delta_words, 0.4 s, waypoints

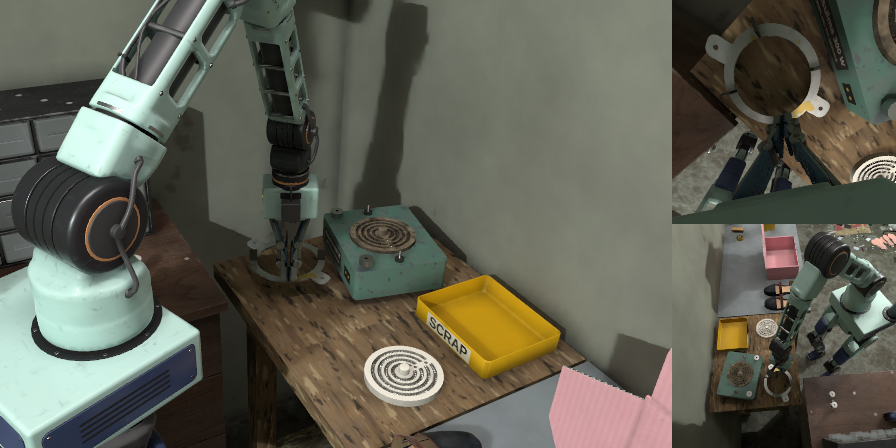R -54 725 1058, 0 100 -1, 100 0 9, 3. Base. Camera 792, 2 51 86, 100 -5 0

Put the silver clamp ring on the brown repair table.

R down 33 tipaway 0 close 3 B500500500
